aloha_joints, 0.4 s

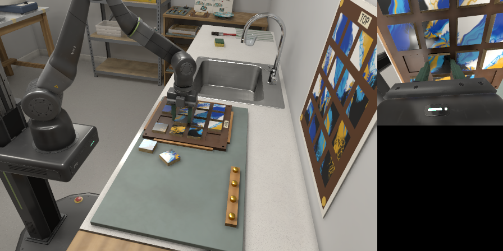R joints -26 38 89 0 54 -62, 523 156 49, 0 -1 -100, 100 -3 0, 51. Torso joints 487. Base. Camera 676 -714 642, -11 81 -58, 98 17 5
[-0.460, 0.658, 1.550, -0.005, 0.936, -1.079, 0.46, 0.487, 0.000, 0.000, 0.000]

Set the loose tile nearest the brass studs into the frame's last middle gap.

[-0.460, 0.666, 1.552, -0.004, 0.928, -1.078, 0.36, 0.487, 0.000, 0.000, 0.000]
